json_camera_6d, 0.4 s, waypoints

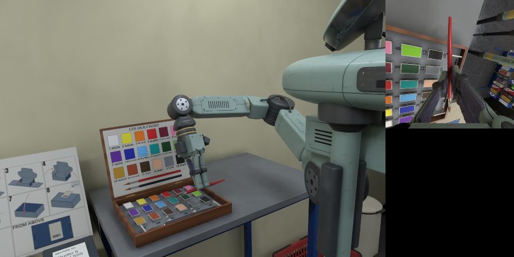R 21 168 821, 26 95 -16, 62 -29 -73, 9. Base. Camera 422, -6 -98 -20
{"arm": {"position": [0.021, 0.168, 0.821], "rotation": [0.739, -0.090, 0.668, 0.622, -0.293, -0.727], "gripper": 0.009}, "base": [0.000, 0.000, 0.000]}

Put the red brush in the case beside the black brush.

{"arm": {"position": [-0.037, 0.200, 0.772], "rotation": [0.863, -0.146, 0.483, 0.418, -0.331, -0.846], "gripper": 0.005}, "base": [-0.001, 0.000, 0.000]}
